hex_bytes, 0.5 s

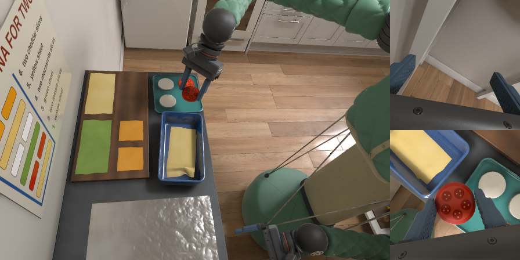R 72 571 519, -23 91 -33, -82 0 57, 56. L 277 824 99, -89 44 -12, -29 -33 90, 110. Camera 1559, 12 83 55, 99 -15 0

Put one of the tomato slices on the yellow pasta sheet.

CC55139FC77D8129367FF7FD8098097FF800801000
